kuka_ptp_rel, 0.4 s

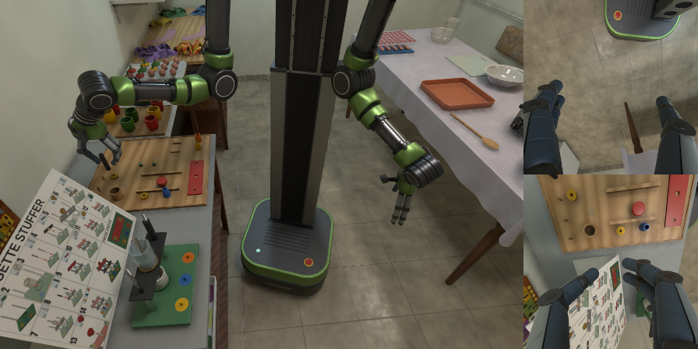R joints 38 2 108 -22 -76 -148, 404 -522 240, -2 0 -100, -33 94 1, 33, tips 0 -25 145, 12 24 147, -12 24 146. L joints 47 -18 90 -28 -100 -45, 170 390 24, 0 0 -100, -100 0 0, 126, tips 0 75 145, 12 -74 147, -12 -74 147. Torso joints 816. Base. Camera 906 117 809, -68 -20 -70, -26 96 -2

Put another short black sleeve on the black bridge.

R: PTP_REL {A1 12.01, A2 2.51, A3 -7.11, A4 2.58, A5 6.20, A6 -3.18}
R: GRIP(32.4)
